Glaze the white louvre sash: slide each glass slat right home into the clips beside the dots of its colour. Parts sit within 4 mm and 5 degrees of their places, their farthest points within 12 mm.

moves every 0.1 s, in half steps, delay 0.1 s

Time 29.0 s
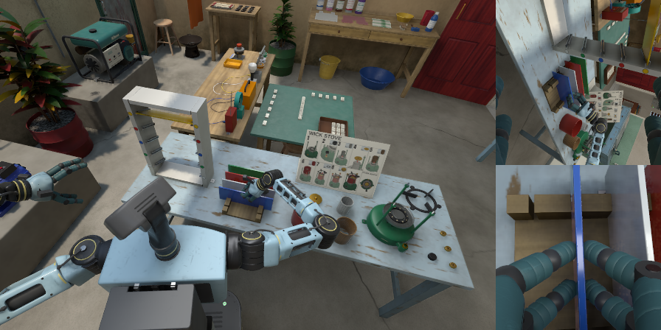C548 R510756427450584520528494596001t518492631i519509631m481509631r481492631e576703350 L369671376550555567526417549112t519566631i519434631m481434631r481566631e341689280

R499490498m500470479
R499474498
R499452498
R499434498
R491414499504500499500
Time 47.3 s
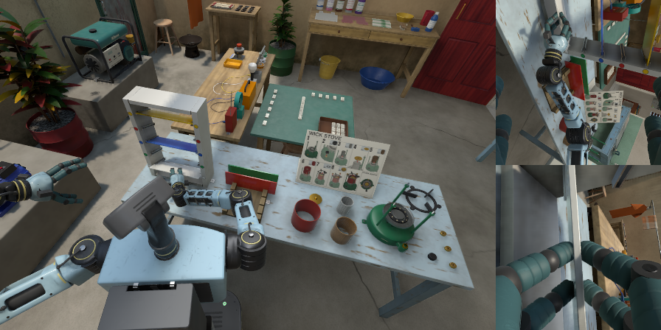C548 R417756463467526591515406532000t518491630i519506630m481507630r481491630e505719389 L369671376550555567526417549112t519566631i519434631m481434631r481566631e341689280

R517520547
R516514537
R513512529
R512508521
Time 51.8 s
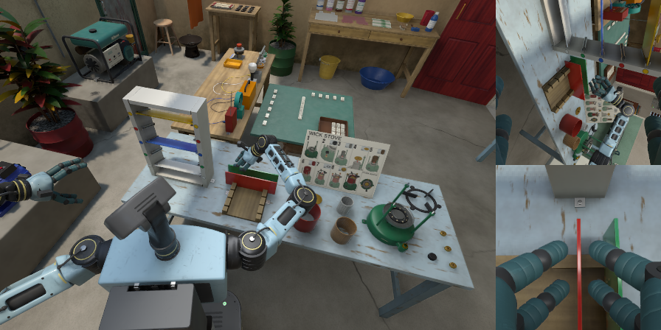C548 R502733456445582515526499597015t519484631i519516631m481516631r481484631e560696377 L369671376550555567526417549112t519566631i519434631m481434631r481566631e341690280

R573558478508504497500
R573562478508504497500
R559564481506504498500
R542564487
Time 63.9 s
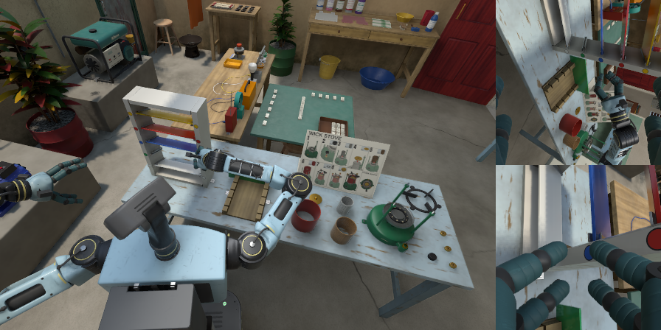C548 R461706440458563565522438575016t518484631i519516631m481516631r481484631e556684380 L369671376550555567526417549112t519566631i519434631m481434631r481566631e341690280

R628570564450498514500
R622570573450498514500
R617568581450498514500
R613568587452498513500e472520529
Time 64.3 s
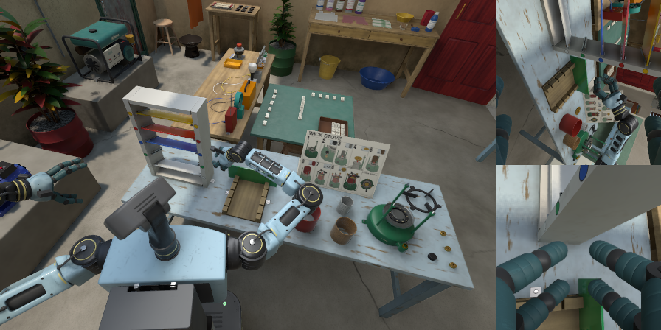C548 R480717448452575546525461589016t518484631i519516631m481516631r481484631e563689374 L369671376550555567526417549112t519566631i519434631m481434631r481566631e341690280

R604564588454498513500
R595560585457498511500
R577550572465498509500
R556536554473500508500
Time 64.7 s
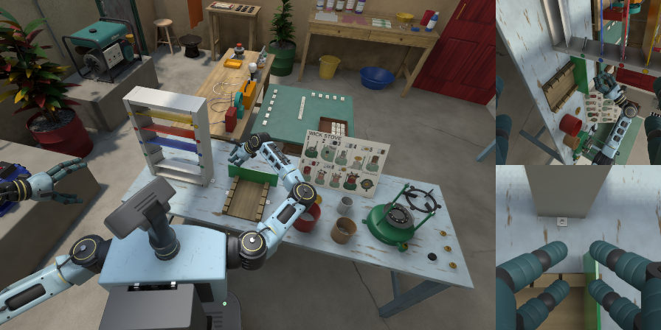C548 R496728462446581525525487596016t518484631i519516631m481516631r481484631e558692379 L369671376550555567526417549112t519566631i519434631m481434631r481566631e341689280

R533522533
hold
R508504504
R504500499499500498500
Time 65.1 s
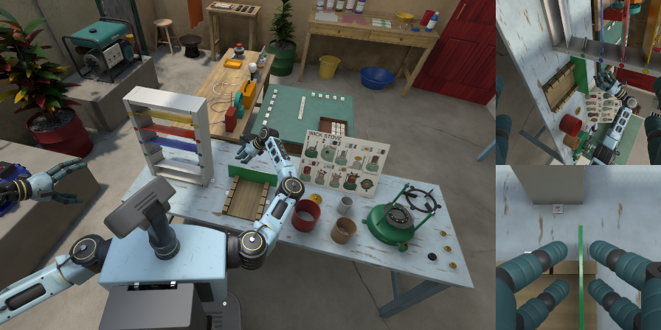C548 R503733469443581515525500597016t518484631i519516631m481516631r481484631e549694385 L369671376550555567526417549112t519566631i519434631m481434631r481566631e341689280

hold
hold
hold
R511508496
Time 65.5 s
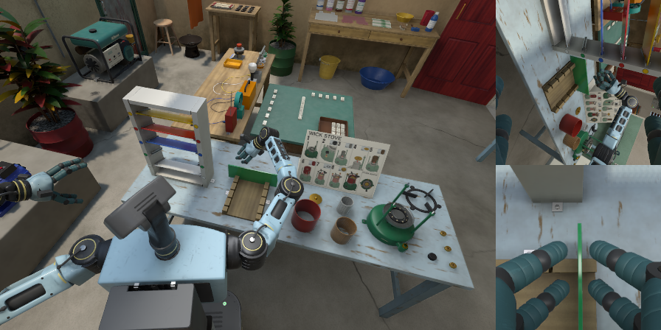C548 R503733469444581515525500597016t518484631i519516631m481516631r481484631e549694386 L369671376550555567526417549112t519566631i519434631m481434631r481566631e341689280

R526518490502502499500
R548536485504504501500
R563548481506504500500
R572556480508504499500
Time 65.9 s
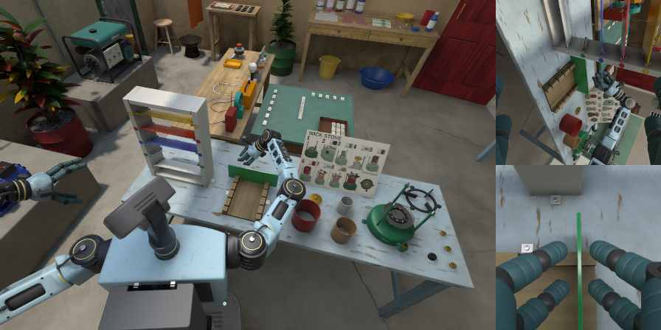C548 R507736468444581516526499597016t518484631i519516631m481516631r481484631e551695384 L369671376550555567526417549112t519566631i519434631m481434631r481566631e341689280

R572562480508504497500
R558564483506504498500
R542564487
R524560491502502499500e510516486
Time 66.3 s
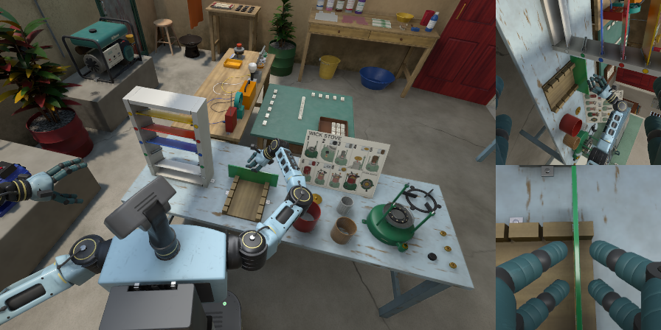C548 R517745465445581520528495596016t518484631i519516631m481516631r481484631e557699379 L369671376550555567526417549112t519566631i519434631m481434631r481566631e341689280

R513556495
R507548495
R503540497
R501526497
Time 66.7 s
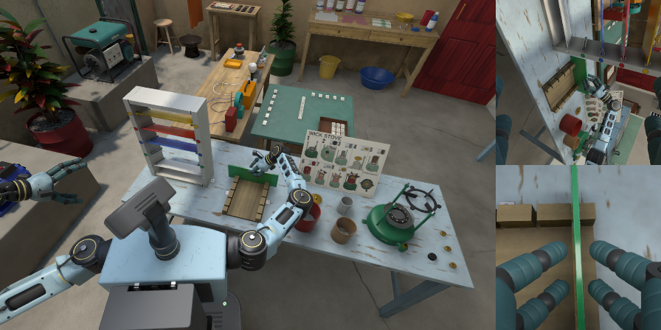C548 R520754465445581521529495596016t518484631i519516631m481516631r481484631e558702377 L369671376550555567526417549112t519566631i519434631m481434631r481566631e341689280

hold
hold
hold
hold
hold
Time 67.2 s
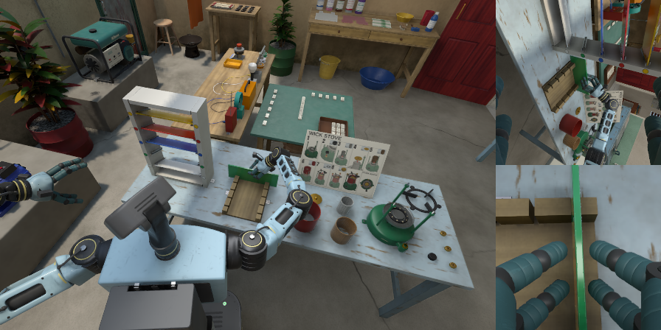C548 R520756465445581521529495596016t518484631i519516631m481516631r481484631e558703377 L369671376550555567526417549112t519566631i519434631m481434631r481566631e341689280

hold
R499500498
R497498499
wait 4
Rt500505500i500496500m500495500r500505500
hold
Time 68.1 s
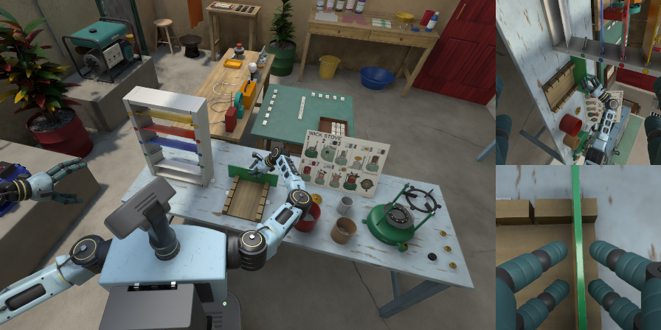C548 R519756465445581521529495596016t518484631i519516631m481516631r481484631e558703378 L369671376550555567526417549112t519566631i519434631m481434631r481566631e341689280

Rt500505500m500495500r500505500
Rt500505500i500496500m500495500r500505500
Rt500505500i500496501m500495500r500505500
Rt500505500m500497500r500505500
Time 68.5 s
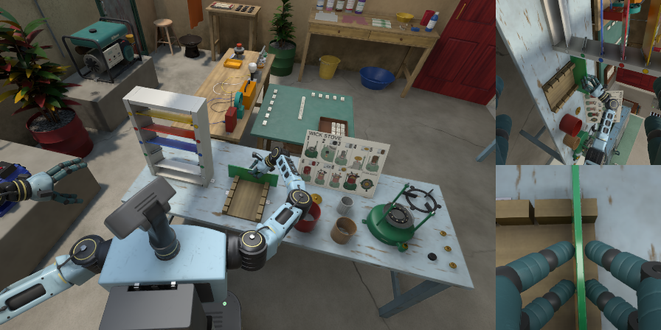C548 R519756465445581521529495596006t518490631i519512631m481511631r481490631e558703378 L369671376550555567526417549112t519566631i519434631m481434631r481566631e341689280

Rt500499500i500498500m500499499r500500499
R499500498t500508496i500487494m500485493r500513494
Rt500516491i500475486m500473485r500525486
Rt500523486i500469479m500466477r500533478
R501490497
